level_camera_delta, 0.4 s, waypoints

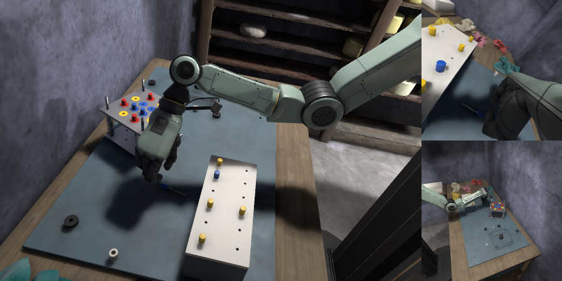R -59 546 480, 0 100 0, -43 0 -90, 10, tips 22 36 129, 24 77 131, 7 53 89, -13 49 79. Base. Camera 1493, 8 66 75, 99 -12 0

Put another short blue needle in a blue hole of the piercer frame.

R501556502500495499501t500499500i500501500m500500500r500500500 B500500500
